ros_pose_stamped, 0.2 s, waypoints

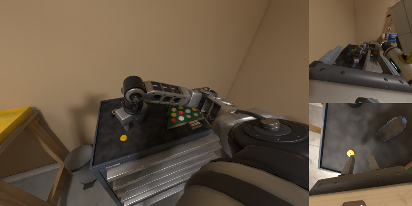R 413 -198 66, 31 0 -95, 5 -100 1, 37. L 352 99 470, -9 -98 -18, -96 13 -25, 110. Base. Head -42 34. Camera 106 -59 402, 61 -55 -56, -67 -74 0
right_pose: {position: {x: 0.4131, y: -0.1979, z: 0.0662}, orientation: {x: 0.987, y: 0.025, z: 0.158, w: 0.001}}
right_gripper: {position: 0.0370}
left_pose: {position: {x: 0.3518, y: 0.0987, z: 0.4697}, orientation: {x: 0.443, y: -0.627, z: 0.489, w: 0.414}}
left_gripper: {position: 0.1100}
base: {forward: 0.0000, left: 0.0000, turn_left: 0.000}
head: {pan: -0.736, tilt: 0.599}

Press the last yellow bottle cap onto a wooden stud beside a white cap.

right_pose: {position: {x: 0.4262, y: -0.1627, z: 0.0520}, orientation: {x: 0.985, y: 0.075, z: 0.153, w: -0.012}}
left_pose: {position: {x: 0.3516, y: 0.0987, z: 0.4698}, orientation: {x: 0.443, y: -0.627, z: 0.489, w: 0.414}}
